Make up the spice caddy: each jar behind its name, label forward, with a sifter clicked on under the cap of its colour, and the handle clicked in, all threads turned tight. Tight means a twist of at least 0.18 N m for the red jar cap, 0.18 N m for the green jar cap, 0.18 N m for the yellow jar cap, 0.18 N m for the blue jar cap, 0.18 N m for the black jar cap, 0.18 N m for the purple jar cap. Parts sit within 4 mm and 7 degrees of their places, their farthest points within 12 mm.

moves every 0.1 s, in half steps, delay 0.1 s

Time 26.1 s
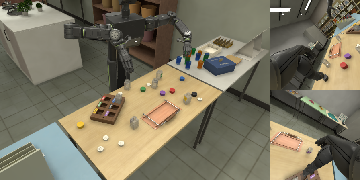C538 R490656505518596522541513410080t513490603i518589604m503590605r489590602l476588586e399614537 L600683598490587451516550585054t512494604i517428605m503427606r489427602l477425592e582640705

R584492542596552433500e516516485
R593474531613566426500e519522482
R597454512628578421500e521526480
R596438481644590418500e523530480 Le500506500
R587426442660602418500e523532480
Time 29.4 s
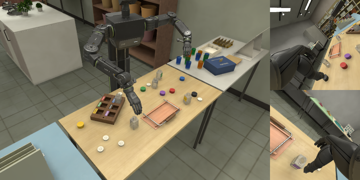C538 R499706461500600500564500423063t513501605i518577606m503578605r490578602l476580590e426644524 L600683598490586451516550585054t512494604i517428605m503427606r489427602l477425592e582641705

R496568501t501522499i500490500m500495500r500497500l501496502
R496554501t500506500i500497500m500498500
R498532502500498500500t501518498i500490500m500493500
Rt499490500i500503500m500499500r500499500
Ri500504500m500501500
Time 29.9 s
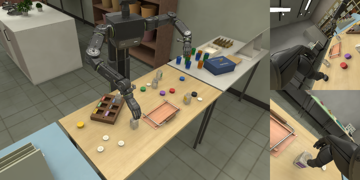C538 R499717461500600500565500424041t513517605i518569606m503572605r490575602l477576591e429650524 L600683598490587451516550585054t512494604i517428605m503427606r489427602l477425592e582641705

R498498502500500500500m500502500
hold
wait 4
R496498503
R494498503
hold
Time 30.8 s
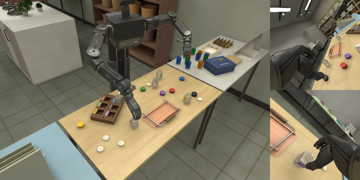C538 R499716461500600500565500424056t512505605i518574606m503574605r490575602l477576591e428650524 L600683598490587451516550585054t512494604i517428605m503427606r489427602l477425592e582641705

hold
hold
hold
R498506502
R498516502
R498532502
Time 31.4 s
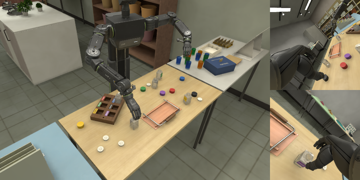C538 R498717461500600500565500424056t512505605i518574606m503574605r490575602l477576591e428650525 L600683598490587451516550585054t512494604i517428605m503427606r489427602l477425592e582641705

R498546502
R498558502e523526504
R498560502i500499500m500497500r500497500l500496501
R498550502t500506500i500494500m500492500r500492500l500491501
R496538503t500509500i500490500m500488500r500488500l500488500
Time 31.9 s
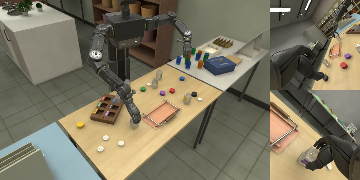C538 R498728461500600500565500424053t512506605i518572606m503571605r490571602l477572592e432655525 L600683598490587451516550585054t512494604i517428605m503427606r489427602l477425592e582641705

Rt500509500i500490500m500495500r500493500
Rt500508500i500496500m500498500r500495500l500498499
Rt501505499i500496499m500498499r500495500l500497500
R498502500t502522495i500487497m500493498r500497499
Rt504536487i499479494m500488497r500494499
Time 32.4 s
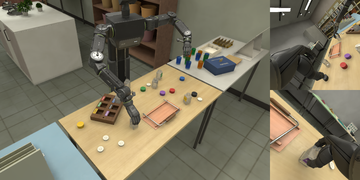C538 R498730461500600500565500424039t513512605i518564605m503564605r489563602l477562592e433657526 L600683598490586451516550585054t512494604i517428605m503427606r489427602l477425592e582641705

Rt504541484i499477494m500488497r500494499
Rt504542482i499475492m500486496l500498500
Rt503540484i500475493l500496500
Rt501536487i501477494m501487497
Rt500530491i501481496m501489498r501495499
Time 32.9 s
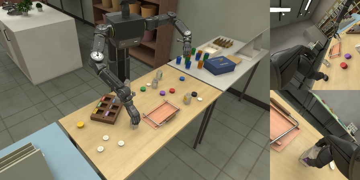C538 R498730461500600500565500424037t514514605i517564605m503563605r489563602l477558592e433657526 L600683598490586451516550585054t512494604i517428605m503427606r489427602l477425592e582641705

Rt498523494i500485497m501491498r501497499
Rt497517497i500488498m501493499
R496496503t497510498i500492499m501495499r500499500
R494486503t497508498i500493499m500496499
R481474509498494500500i500494499
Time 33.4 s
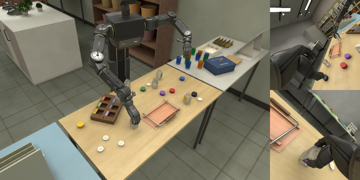C538 R498730461500600500565500424039t512511604i518563605m504563605r489563602l477557592e433656526 L600683598490587451516550585054t512494604i517428605m503427606r489427602l477425592e582641705

R465460520496484501500t500517498i500492499m500495499
R439454537492474499500t502528494i499487497m500493498r500497499
R412454554490462500500t504539487i499480495m500489497r501495499
R392458565487452498500
R378462572487446498500t504536489m501488497l500499500
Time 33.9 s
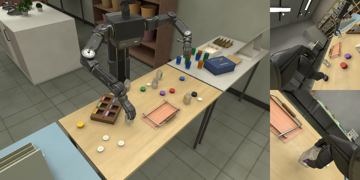C538 R486722468500600494577496437037t511513604i518563606m503563605r490563602l477557592e414651527 L600683598490586451516550585054t512494604i517428605m503427606r489427602l477425592e582641705

R377464574485444496500t503532490i500481495m501489497
R378464572487446496500t502527493i500484496m500490497r500496499
R390470566487450496500t501520496i499488497m500493498r500498500
R406478557491458495500t501515498i499491499m500494499
R430492542493468497500t501512499i499493499m500495499r500499500
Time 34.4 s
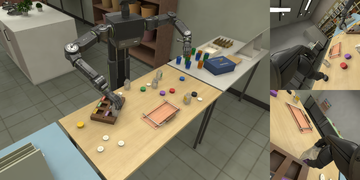C538 R464716481506599486594490468038t512512605i518563606m503563605r490563602l477557592e388648540 L600683598490586451517550585054t512494604i517428605m503427606r489427602l477425592e582641705

R456506526495480497500t501510499i500494499m500496499
R476514514498488498500t501512499
Rt501518497i500492498m500495499r500498500
Rt502525494i500488497m500493498r500497499
R496500503t502530493i499485497m500491498 L498500502
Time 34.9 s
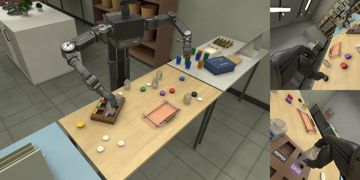C538 R458718484508598485597488477038t512512605i518563605m503563606r490563602l477557592e385648543 L600683598490587451516550585054t512494604i517428605m503427606r489427602l477425592e582641705

Rt502530492i499484497r500496499
hold
Rt501527493i500485496r500497500
Rt501523495i500486497m501492498
Rt500519496i500488497m501493498r500498500
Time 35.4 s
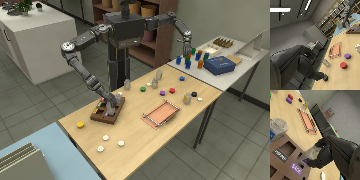C538 R458718484508598485597488477038t512512605i517563606m503563606r489563602l477557592e384648543 L600683598490587451516550585054t512494604i517428605m503427606r489427602l477425592e582641705

Rt500516497i500490498m501494498
R500498502t500514498i500492499
Rt500515498m500495499
Rt500521496i500489498m500494498r500497499
R500498502t501524495i500488497m500493498
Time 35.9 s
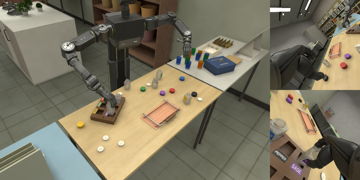C538 R458718484508598485597488477038t512511605i518562606m503562606r489562602l477557592e385648543 L600683598490587451516550585054t512494604i517428605m503427606r489427602l477425592e582641705

Rt501525495
Ri499488497
Rt501526494i499487497m500492498
R500500502t501527494
R501506504
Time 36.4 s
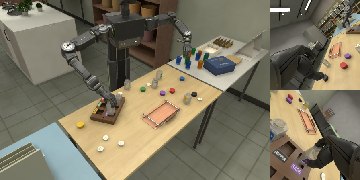C538 R458718484508598485597488478038t512512605i517562605m503562605r489562602l477557592e385648543 L600683598490587451516550585054t512494604i517428605m503427606r489427602l477425592e582641705

R501514506
R501518506t501525494
R499520504t501524495
R497514505t501523495i500488498m501493498
R497510507
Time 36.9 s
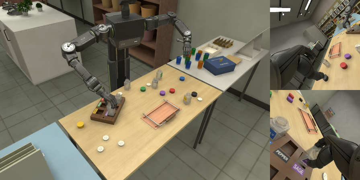C538 R458721485508598485597488478038t512512605i517562605m503562605r489562602l477557592e385649543 L600683598490587451516550585054t512494604i517428605m503427606r489427602l477425592e582641705

R497504507500498502500t500522496
R497502507503498504500t500521496i500489498m500493498e503492495
R500504500509500505500t500520496r501498500
R503506493515500507500t500519497
R506510487522500512500i499490498
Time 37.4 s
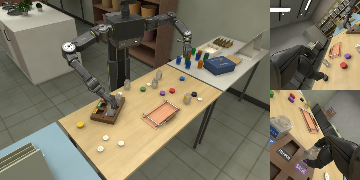C538 R458723485506599489597491478038t512512605i518563606m503562605r490563602l477557592e387649541 L600683598490587451516550585054t512494604i517428605m503427606r489427602l477425592e582641705

R507512485523500514500
R506510489518500511500m500494499
hold
hold
hold
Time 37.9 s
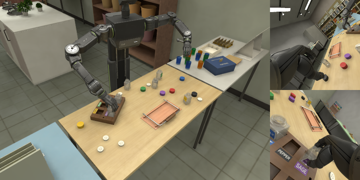C538 R459725483500600500597500477038t512512605i517563606m503563606r490563602l477557592e392650537 L600683598490587451516550585054t512494604i517428605m503427606r489427602l477425592e582641705

hold
hold
R500506502t500518497
R500514502t500513498i500493499m500495499r500499500
R500520500t500505500i500498500m500498500
R500520500t500499500i500501500m500501500r500501500l500501500
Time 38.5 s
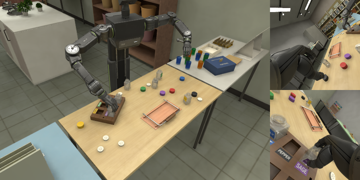C538 R459727483500600500597500477039t512511605i517563606m503563606r490563602l477557592e393651537 L600683598490587451516550585054t512494604i517428605m503427606r489427602l477425592e582641705

Rt500499500i500501500m500501500l500502500
R498506502t500499500i500502500m500502500r500502500l500503500
R498502502t500498500i500503500m500503500r500503500l500503500
Rt500496500i500506500m500507500r500506500l500507500
Rt500495499i500508499m500508499r500509500l500515500
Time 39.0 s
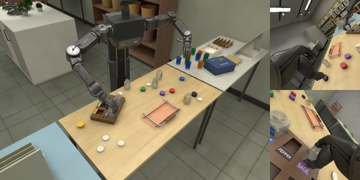C538 R459728483500600500597500477047t512508605i517567606m503567606r490566602l477561592e394652537 L600683598490587451516550585054t512494604i517428605m503427606r489427602l477425592e582641705

Rt501497499r500507500l500512500
Rt501499500
Rt501501500l500503500
hold
Rt500501500
R498494500 L498496502
R498484500e502484500 L498484502e502486500
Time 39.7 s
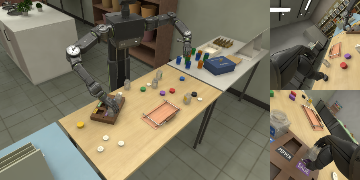C538 R459728483500600500597500477055t513506604i517573605m503573605r490573602l477575592e394652537 L600683598490587451516550585054t512494604i517428605m503427606r489427602l477425592e582641705

R498468502e502468498 L498468502e502470498
R498452502e500454500 L498452502e502456500
R500438502e498446500 L498438502e500448500
R500436502e498444500 L498436502e500446500
R500442502e500448500 L498442500e502448500
